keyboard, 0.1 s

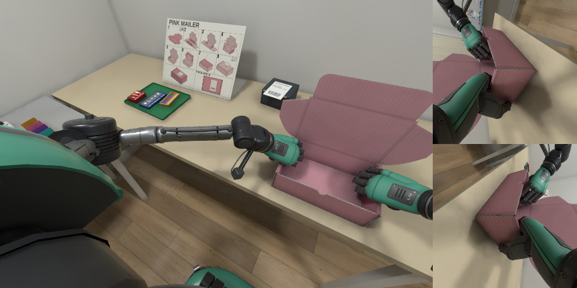R 384 484 234, 33 80 50, -83 0 55, 5, tips 16 41 124, 21 60 124, 4 62 124, -12 64 121, -27 67 109. L 184 481 357, 30 80 52, -87 0 49, 11, tips 15 -37 123, 22 -65 126, 4 -62 124, -12 -65 122, -27 -68 110. Base. Head 32 42. Camera 1290, -5 75 66, 100 7 0

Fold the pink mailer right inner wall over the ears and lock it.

R> x5 L> x3
